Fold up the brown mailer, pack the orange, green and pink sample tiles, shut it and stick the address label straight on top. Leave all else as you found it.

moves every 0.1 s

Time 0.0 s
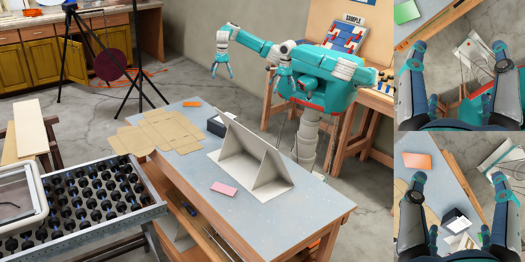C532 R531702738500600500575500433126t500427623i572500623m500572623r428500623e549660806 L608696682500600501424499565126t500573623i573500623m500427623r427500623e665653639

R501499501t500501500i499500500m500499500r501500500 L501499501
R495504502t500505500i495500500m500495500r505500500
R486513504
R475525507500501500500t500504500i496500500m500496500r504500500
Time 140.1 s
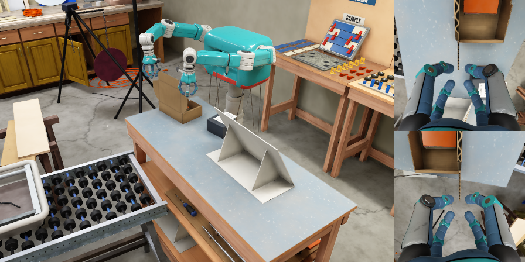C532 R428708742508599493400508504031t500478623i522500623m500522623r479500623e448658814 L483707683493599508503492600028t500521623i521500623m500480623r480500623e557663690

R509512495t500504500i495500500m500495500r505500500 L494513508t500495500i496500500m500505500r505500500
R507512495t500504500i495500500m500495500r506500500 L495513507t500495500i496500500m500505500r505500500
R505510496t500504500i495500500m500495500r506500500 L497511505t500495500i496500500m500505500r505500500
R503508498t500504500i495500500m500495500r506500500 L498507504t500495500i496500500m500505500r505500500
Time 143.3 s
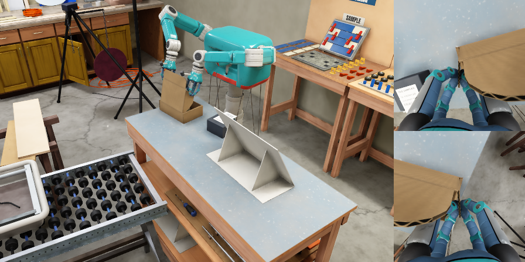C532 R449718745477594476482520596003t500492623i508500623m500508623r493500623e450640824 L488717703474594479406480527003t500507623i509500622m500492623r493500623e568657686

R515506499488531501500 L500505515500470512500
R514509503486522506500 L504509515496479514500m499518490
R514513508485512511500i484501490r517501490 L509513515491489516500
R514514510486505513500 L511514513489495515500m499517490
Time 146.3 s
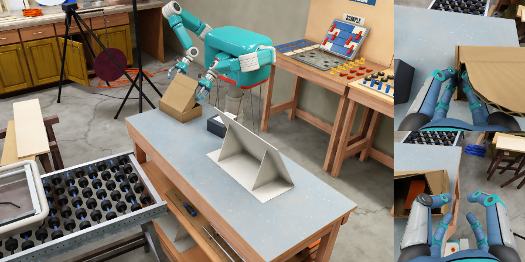C532 R457727768444565449489556582040t500474623i526500623m500527623r473500623e456633823 L494729713444564448419444519003t500508623i508500622m500492624r493500623e563664687

Lt499488492i487501492m497518489r517501489
R501499500 Lt499488492i487501492m497518489r517501489
Lt499488493i487501492m497518489r517501490
R500500499 Lt499488493i487501492m497518489r517501490
Lt499488493i487501492m497518489r517501489
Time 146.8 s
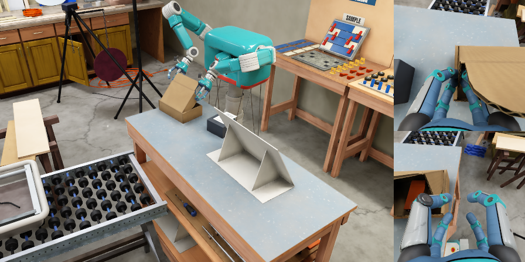C532 R457727768443565449489556582040t500474623i526500623m500527623r473500623e456633823 L494729713444564448419444519003t500508623i508500622m500492624r493500623e563664687

Lt499488493i487501492m497518489r517501489
Lt499488493i487501492m497518489r517501489
Lt499488493i488501493m497518489r517501490
R496493501503500497500t500491500i509500500m500509500r491500500e497495513 Lt499488493i488501493m497518489r517501490
R489482501510500491500t500482500i518500500m500517500r483500500e493485535 Lt499488493i488501493m497518489r517501490
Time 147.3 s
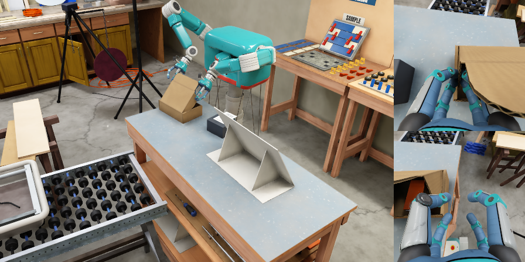C532 R456725768446569452491553585047t500470623i530500623m500530623r470500623e455632825 L494729712444564448419444519003t500508623i508500622m500492624r493500623e563664687

R484474501515499486500t500480500i520500500m500520500r480500500 Lt499488493i488501493m497518489r517501490
R483471499516498484500e503478538 Lt499488493i488501493m497518489r517501490
R487469493515498484500r492500500e498491526 Lt499488493i488501492m497518489r517501489
R490467486514498485500e489506514 Lt499488493i488501493m497518489r517501489
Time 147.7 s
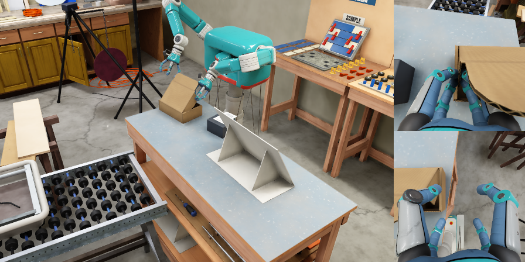C532 R449713766465588468500534594081t500453623i546500623m500547623r453500623e455625841 L494729712444564448419444519003t500508623i508500622m500492624r493500623e563664687

R492468484514498485500e484516503 Lt499487493i488501493m497518489r517501489
R500471477514498485500e490518485 Lt499488493i488501493m497518489r517501489
R512474463512498487500 Lt499488493i488501493m497518489r517501490
R525483451509499491500 Lt499488493i488501493m497518489r517501490
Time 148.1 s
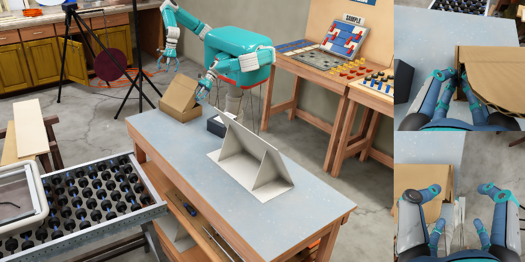C532 R451702753484598485502516599082t500453623i547500623m500548623r453500623e452631834 L494729713444565448419444519003t500508623i508500622m500492624r493500623e563664687

R533495448505499495500 Lt499488493i488501493m497518489r517501490
R537503449503500497500 Lt499488492i488501493m497518489r517501489
R537505449502500498500 Lt499488492i488501493m497518489r517501489
R533505455501500498500 Lt499488492i488501493m497518489r517501489
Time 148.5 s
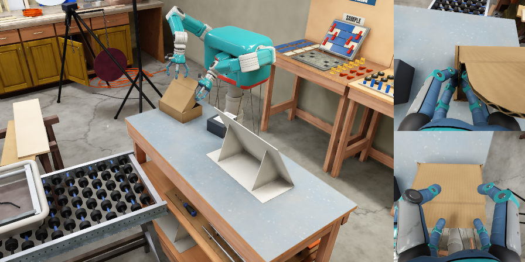C532 R467703731489599490502510599082t500453623i547500623m500548623r453500623e463638810 L494729712444564448419444519003t500508623i508500622m500492624r493500623e563664687

R526504465501500498500 Lt499488493i488501493m497518489r517501489
R515502479 Lt499488493i488501493m497518489r517501489
R506500492 Lt499488493i488501493m497518489r517501489
R501498499 Lt499487493i488501493m497518489r517501489
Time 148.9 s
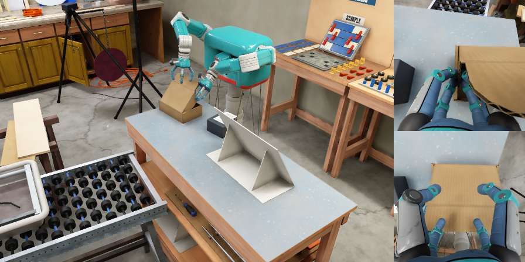C532 R473704723490599491502509600082t500453623i547500623m500548623r453500623e470644800 L494729712444565448419444519003t500508623i508500622m500492624r493500623e563664687

Lt499487493i488501493m497518489r517501489
Lt499488493i488501493m497518489r517501489
Lt499488492i488501493m497518489r517501489
Lt499488492i489502493m497518489r517501489
Lt499488493i489502494m497518489r517502490
Lt499488493i489502494m497518489r517502490
Lt499488493i489502494m497518489r517502490
Lt499487493i489502493m497518489r517502489
Lt499487493i489502493m497518489r517502489
Lt499490494i491501495m497514492r513501492
Lt500497498i497500499m499505498r505500498
L501499501t500501500i501500500m500499500r499500500
L502498500t500502500i502500500m500498500r498500500
